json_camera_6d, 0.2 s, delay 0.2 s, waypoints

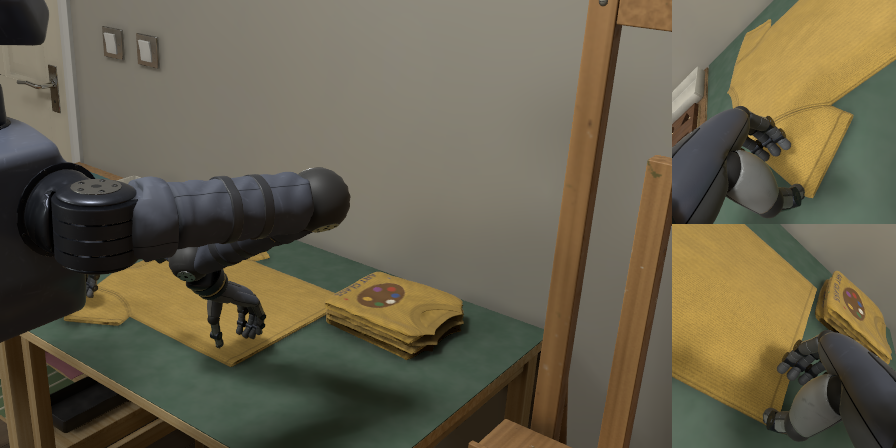R -198 208 1616, -3 92 38, 64 -28 72, 42, tips 15 18 124, 21 76 125, 4 75 125, -12 77 122, -28 79 109. L -527 145 1744, -3 92 38, -64 28 -72, 42, tips 15 -19 124, 21 -75 125, 4 -76 125, -12 -76 122, -27 -78 109. Base. Camera 858, 3 -92 -38
{"right": {"position": [-0.198, 0.208, 1.616], "rotation": [-0.770, -0.262, 0.582, 0.638, -0.275, 0.719], "gripper": 0.042, "thumb": [0.015, 0.018, 0.124], "index": [0.021, 0.076, 0.125], "middle": [0.004, 0.075, 0.125], "ring": [-0.012, 0.077, 0.122], "little": [-0.028, 0.079, 0.109]}, "left": {"position": [-0.527, 0.145, 1.744], "rotation": [0.770, 0.262, -0.582, -0.638, 0.275, -0.719], "gripper": 0.042, "thumb": [0.015, -0.019, 0.124], "index": [0.021, -0.075, 0.125], "middle": [0.004, -0.076, 0.125], "ring": [-0.012, -0.076, 0.122], "little": [-0.027, -0.078, 0.109]}, "base": [0.000, 0.000, 0.000]}

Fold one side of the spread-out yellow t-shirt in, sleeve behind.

{"right": {"position": [-0.196, 0.215, 1.621], "rotation": [-0.769, -0.262, 0.583, 0.638, -0.275, 0.719], "gripper": 0.042, "thumb": [0.015, 0.017, 0.124], "index": [0.021, 0.075, 0.126], "middle": [0.004, 0.077, 0.125], "ring": [-0.012, 0.076, 0.122], "little": [-0.027, 0.079, 0.110]}, "left": {"position": [-0.525, 0.155, 1.748], "rotation": [0.770, 0.262, -0.582, -0.637, 0.276, -0.720], "gripper": 0.042, "thumb": [0.015, -0.017, 0.124], "index": [0.021, -0.076, 0.126], "middle": [0.004, -0.076, 0.125], "ring": [-0.012, -0.077, 0.122], "little": [-0.027, -0.079, 0.109]}, "base": [0.000, 0.000, 0.000]}
